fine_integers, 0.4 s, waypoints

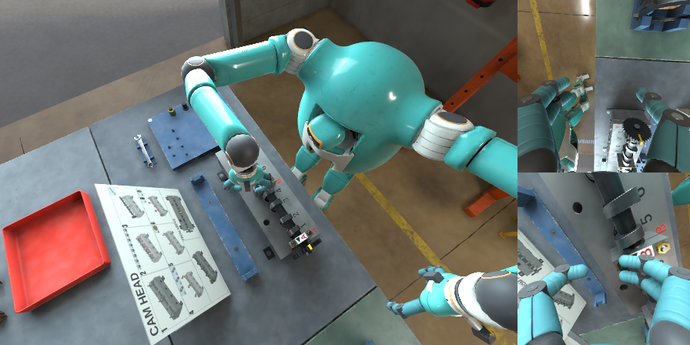R 440 -75 148, 0 0 -100, -76 65 1, 40, tips 0 -29 130, 12 27 130, -12 28 131. L 386 390 228, -1 1 -100, 97 -26 -1, 95, tips 0 57 145, 12 -56 146, -12 -55 147. Base. Camera 597 123 822, -29 -29 -91, -68 73 -1
44030,-7484,14753,13193,-28493,-92,3952,0,-2900,12980,1152,2726,13041,-1152,2798,13063,38582,38978,22787,-24855,-19053,30,9507,0,5656,14533,1151,-5572,14648,-1152,-5550,14694,0,0,0

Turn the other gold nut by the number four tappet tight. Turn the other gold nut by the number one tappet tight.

43874,-7755,14646,11959,-28989,-27,4064,0,-2914,12903,1151,2882,13128,-1151,2834,13055,38592,38965,22795,-24850,-19057,23,9540,0,5686,14530,1151,-5589,14625,-1152,-5573,14693,-5,-2,0
